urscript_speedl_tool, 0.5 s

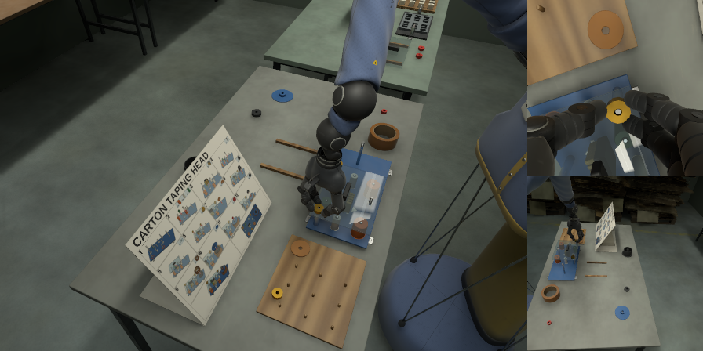R 160 803 642, 0 100 0, -69 0 73, 16, tips 0 -20 177, 15 19 177, -15 19 178. Base. Camera 903, 0 73 69, 100 0 0

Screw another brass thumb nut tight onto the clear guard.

speedl(in_tool([0.005, 0.001, 0.002, -0.01, 0.01, 1.85]), a=5)
rq_move(252)
set_thumb([0.000, 0.002, 0.001])
set_index([0.000, -0.002, -0.001])
set_middle([0.000, 0.000, 0.000])
set_base([0.000, 0.000, 0.000])
